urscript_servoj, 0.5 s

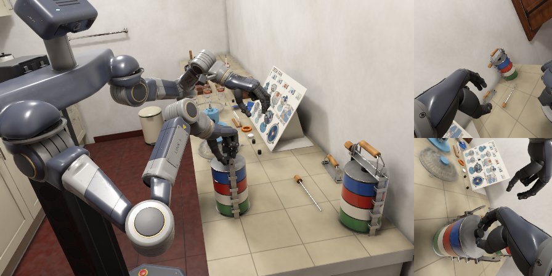R joints 13 67 -70 107 47 -78 13, 431 87 995, 25 -3 -97, 41 91 8, 24, tips 14 28 124, 25 67 126, 7 66 126, -10 43 56, -22 42 51. L joints 65 74 -63 118 56 -73 33, 512 221 1091, 33 -7 -94, -92 19 -34, 40, tips 15 -19 124, 24 -74 125, 7 -74 125, -10 -40 66, -21 -39 60. Torso joints 564. Base. Camera 599 -676 1471, -25 85 -46, 97 22 -12
servoj([0.2224, 1.1700, -1.2187, 1.8616, 0.8259, -1.3656, 0.2312]) # right
rq_move(193) # right
set_thumb([0.014, 0.028, 0.124]) # right
set_index([0.025, 0.067, 0.126]) # right
set_middle([0.007, 0.066, 0.126]) # right
set_ring([-0.010, 0.043, 0.056]) # right
set_little([-0.022, 0.042, 0.051]) # right
servoj([1.1381, 1.2941, -1.1005, 2.0647, 0.9744, -1.2689, 0.5686]) # left
rq_move(149) # left
set_thumb([0.015, -0.019, 0.124]) # left
set_index([0.024, -0.074, 0.125]) # left
set_middle([0.007, -0.074, 0.125]) # left
set_ring([-0.010, -0.040, 0.066]) # left
set_little([-0.021, -0.039, 0.060]) # left
set_torso([0.564])
set_base([0.000, 0.000, 0.0000])

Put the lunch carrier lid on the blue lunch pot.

servoj([0.2226, 1.1685, -1.2200, 1.8610, 0.8246, -1.3640, 0.2310]) # right
rq_move(147) # right
set_thumb([0.016, 0.017, 0.124]) # right
set_index([0.024, 0.073, 0.126]) # right
set_middle([0.007, 0.073, 0.126]) # right
set_ring([-0.010, 0.041, 0.062]) # right
set_little([-0.021, 0.040, 0.059]) # right
set_thumb([0.015, -0.020, 0.124]) # left
set_ring([-0.010, -0.040, 0.065]) # left
set_little([-0.021, -0.039, 0.059]) # left
set_base([0.000, 0.000, -0.0001])
